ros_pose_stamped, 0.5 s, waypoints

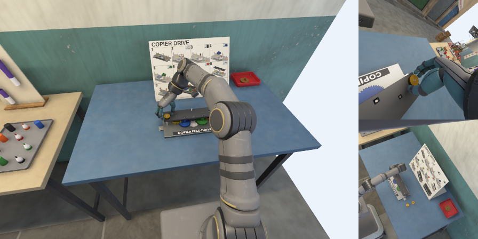R 517 120 75, 1 0 -100, -36 93 0, 32, tips 13 17 104, 20 61 105, 6 61 105. Base. Head -9 47. Camera 19 146 573, 68 -11 -73, -16 -99 0
pose: {position: {x: 0.5170, y: 0.1200, z: 0.0754}, orientation: {x: -0.181, y: 0.983, z: -0.001, w: 0.004}}
gripper: {position: 0.0319}
thumb: {thumb_x: 0.0128, thumb_y: 0.0169, thumb_z: 0.1043}
index: {index_x: 0.0199, index_y: 0.0614, index_z: 0.1053}
middle: {middle_x: 0.0055, middle_y: 0.0615, middle_z: 0.1050}
base: {forward: 0.0000, left: 0.0000, turn_left: 0.000}
head: {pan: -0.161, tilt: 0.814}

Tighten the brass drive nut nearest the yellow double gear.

pose: {position: {x: 0.5161, y: 0.1197, z: 0.0742}, orientation: {x: -0.293, y: 0.956, z: 0.000, w: 0.000}}
gripper: {position: 0.0317}
thumb: {thumb_x: 0.0125, thumb_y: 0.0167, thumb_z: 0.1045}
index: {index_x: 0.0199, index_y: 0.0615, index_z: 0.1053}
base: {forward: -0.0001, left: 0.0000, turn_left: 0.000}
